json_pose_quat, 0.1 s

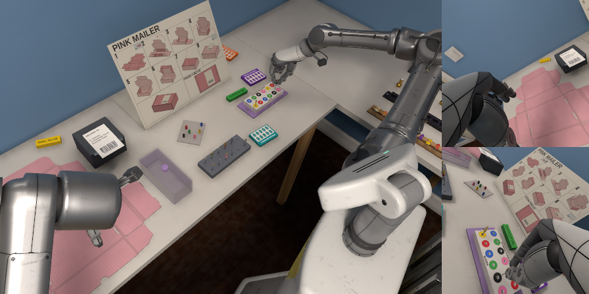R 496 -579 85, 6 3 -100, 87 49 7, 0, tips 17 43 134, 17 61 135, 7 47 73, -11 45 65. L 509 281 335, 0 0 -100, -100 0 0, 104, tips 9 10 133, 25 -112 135, 6 -113 135, -11 -113 131. Camera 143 417 977, 30 -54 -78, -82 -56 7
{"right": {"position": [0.496, -0.579, 0.085], "rotation": [0.017, 0.503, 0.864, 0.029], "gripper": 0.000, "thumb": [0.017, 0.043, 0.134], "index": [0.017, 0.061, 0.135], "middle": [0.007, 0.047, 0.073], "ring": [-0.011, 0.045, 0.065]}, "left": {"position": [0.509, 0.281, 0.335], "rotation": [0.000, -0.707, 0.707, 0.001], "gripper": 0.104, "thumb": [0.009, 0.010, 0.133], "index": [0.025, -0.112, 0.135], "middle": [0.006, -0.113, 0.135], "ring": [-0.011, -0.113, 0.131]}}

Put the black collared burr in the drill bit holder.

{"right": {"position": [0.496, -0.578, 0.078], "rotation": [0.019, 0.507, 0.862, 0.028], "thumb": [0.018, 0.047, 0.133], "index": [0.017, 0.057, 0.134]}}
